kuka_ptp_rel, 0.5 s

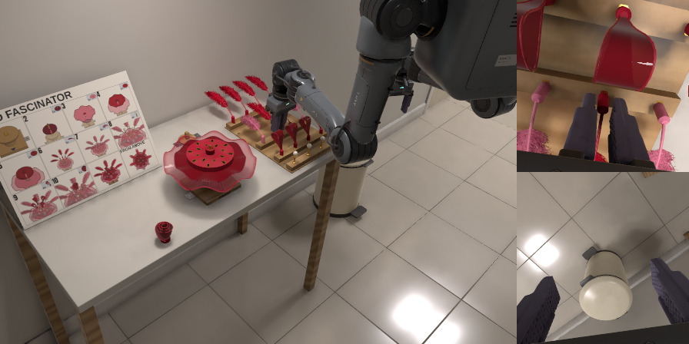R joints 16 -4 -15 74 5 -90 10, 509 -126 822, 0 0 -100, 0 100 0, 94. L joints -4 1 11 101 8 -94 12, 415 342 853, 6 3 -100, -51 86 0, 17. Torso joints 539. Base. Camera -804 737 1703, 75 -21 -63, -23 -97 5

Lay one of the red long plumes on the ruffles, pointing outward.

L: PTP_REL {A1 0.16, A2 -0.26, A3 0.27, A4 -1.83, A5 -0.08, A6 1.70, A7 -0.24}
L: GRIP(10.0)
